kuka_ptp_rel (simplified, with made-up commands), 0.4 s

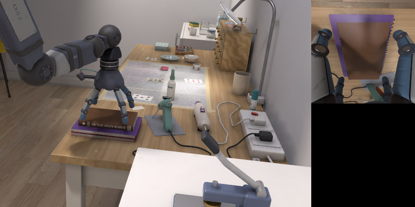R joints -3 15 95 0 -109 13, 388 23 815, 2 0 -100, 99 -15 2, 150, tips 0 -96 141, 93 1 142, 1 93 142, -94 0 142. Torso joints 480. Base. Camera -345 -797 1281, 71 60 -36, 67 -74 7

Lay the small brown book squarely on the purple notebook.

PTP_REL {A1 -1.82, A2 -10.87, A3 23.18, A4 0.03, A5 1.01, A6 1.80}
SET_thumb({thumb_x 0.0, thumb_y -12.2, thumb_z -10.2})
SET_index({index_x 14.0, index_y 0.3, index_z -8.4})
SET_middle({middle_x 0.0, middle_y 13.9, middle_z -8.4})
SET_ring({ring_x -13.5, ring_y -0.3, ring_z -8.3})
